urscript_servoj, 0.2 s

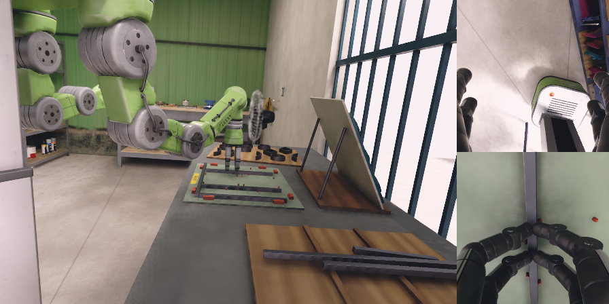R joints -4 18 42 58 111 158 80, 593 -163 30, 4 0 -100, 82 58 3, 0, tips 18 -6 144, 18 7 145, -18 7 146, -18 -8 146. L joints 23 4 85 25 61 -149 142, 520 382 78, 0 0 -100, 23 -97 0, 126, tips 18 74 147, 18 -74 147, -18 -74 147, -18 74 147. Torso joints 653. Base. Camera -292 -726 314, 82 54 -21, 56 -82 7
servoj([-0.0678, 0.3223, 0.7337, 1.0141, 1.9374, 2.7583, 1.3931]) # right
rq_move(255) # right
set_thumb([0.018, -0.006, 0.144]) # right
set_index([0.018, 0.007, 0.145]) # right
set_middle([-0.018, 0.007, 0.146]) # right
set_ring([-0.018, -0.008, 0.146]) # right
servoj([0.3986, 0.0614, 1.4848, 0.4328, 1.0660, -2.6007, 2.4697]) # left
rq_move(0) # left
set_thumb([0.018, 0.074, 0.147]) # left
set_index([0.018, -0.074, 0.147]) # left
set_middle([-0.018, -0.074, 0.147]) # left
set_ring([-0.018, 0.074, 0.147]) # left
set_torso([0.653])
set_base([0.000, 0.000, 0.0000])

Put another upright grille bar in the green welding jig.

servoj([-0.0579, 0.3505, 0.7898, 0.9197, 1.8867, 2.8028, 1.3378]) # right
set_thumb([0.018, 0.013, 0.132]) # right
set_index([0.018, -0.023, 0.124]) # right
set_middle([-0.018, -0.025, 0.124]) # right
set_ring([-0.018, 0.025, 0.124]) # right
servoj([0.3990, 0.0579, 1.4891, 0.4331, 1.0675, -2.6023, 2.4706]) # left
